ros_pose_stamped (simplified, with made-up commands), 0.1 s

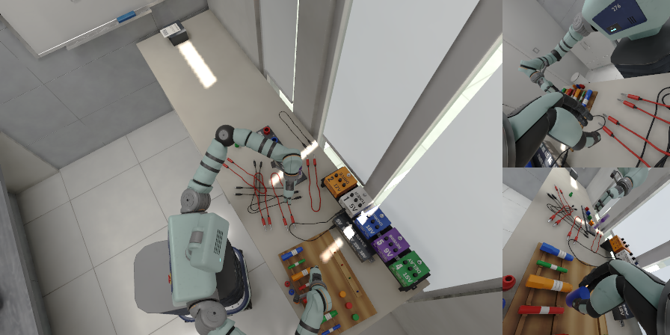R 545 -156 110, 1 0 -100, 31 95 0, 18, tips 13 24 104, 18 54 105, 3 55 105. L 518 185 162, 0 0 -100, 25 97 0, 21, tips 13 -23 104, 18 -56 105, 3 -56 105. Base. Camera 384 -283 1509, 0 43 -90, 98 -18 -8
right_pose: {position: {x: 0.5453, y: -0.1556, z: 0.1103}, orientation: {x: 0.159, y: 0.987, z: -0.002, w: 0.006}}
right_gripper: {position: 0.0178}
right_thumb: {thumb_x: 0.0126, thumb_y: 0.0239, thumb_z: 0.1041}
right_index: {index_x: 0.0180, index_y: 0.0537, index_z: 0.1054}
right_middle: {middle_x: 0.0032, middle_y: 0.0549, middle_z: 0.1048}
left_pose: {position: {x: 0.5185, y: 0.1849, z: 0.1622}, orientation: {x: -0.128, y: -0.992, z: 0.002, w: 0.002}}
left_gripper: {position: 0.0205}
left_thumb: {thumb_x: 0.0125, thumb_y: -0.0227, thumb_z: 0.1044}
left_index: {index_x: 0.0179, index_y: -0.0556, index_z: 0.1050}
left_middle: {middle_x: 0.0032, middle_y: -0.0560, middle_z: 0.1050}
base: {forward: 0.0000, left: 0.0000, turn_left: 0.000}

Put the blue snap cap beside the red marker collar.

right_pose: {position: {x: 0.4871, y: -0.1329, z: 0.1078}, orientation: {x: 0.159, y: 0.987, z: 0.003, w: 0.002}}
right_gripper: {position: 0.0032}
right_thumb: {thumb_x: 0.0135, thumb_y: 0.0332, thumb_z: 0.1014}
right_index: {index_x: 0.0172, index_y: 0.0466, index_z: 0.1034}
right_middle: {middle_x: 0.0035, middle_y: 0.0524, middle_z: 0.1041}
left_pose: {position: {x: 0.5185, y: 0.1850, z: 0.1622}, orientation: {x: -0.128, y: -0.992, z: 0.002, w: 0.001}}
left_gripper: {position: 0.0209}
left_thumb: {thumb_x: 0.0126, thumb_y: -0.0225, thumb_z: 0.1046}
left_index: {index_x: 0.0180, index_y: -0.0561, index_z: 0.1050}
left_middle: {middle_x: 0.0033, middle_y: -0.0565, middle_z: 0.1052}
